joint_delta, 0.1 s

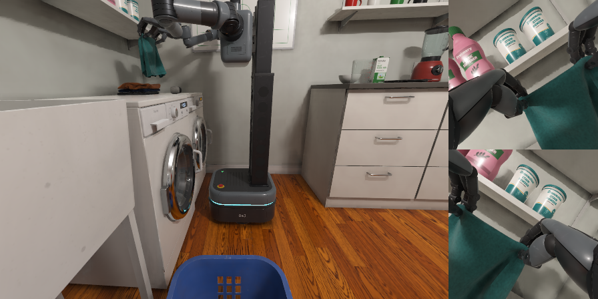R joints 111 97 -115 136 5 -45 112, 597 -171 1190, 67 13 -73, 73 3 68, 2, tips 16 42 122, 25 59 125, 6 61 126, -13 53 121. L joints 75 54 -67 126 9 -78 91, 598 -9 1193, 68 -15 -72, -72 5 -69, 0, tips 16 -44 121, 25 -59 125, 6 -60 125, -13 -52 121. Torso joints 642. Base. Camera 54 1246 884, 5 -95 -31, -100 -5 -2

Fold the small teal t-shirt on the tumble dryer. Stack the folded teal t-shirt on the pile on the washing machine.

R446491504470366491585498t505529484i498478490m500486494r500500500 L481481470464397531529500t506473485i498523490m500513494r500500500
